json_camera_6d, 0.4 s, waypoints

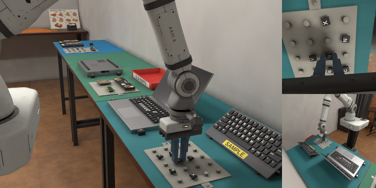R 108 180 818, -1 95 32, -93 11 -36, 15. Base. Camera 1256, 1 -95 -32
{"arm": {"position": [0.108, 0.180, 0.818], "rotation": [0.374, 0.302, -0.877, -0.927, 0.108, -0.358], "gripper": 0.015}, "base": [0.000, 0.000, 0.000]}

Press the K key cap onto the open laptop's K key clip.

{"arm": {"position": [0.108, 0.173, 0.817], "rotation": [0.307, 0.310, -0.900, -0.951, 0.085, -0.296], "gripper": 0.011}, "base": [0.000, 0.000, 0.000]}
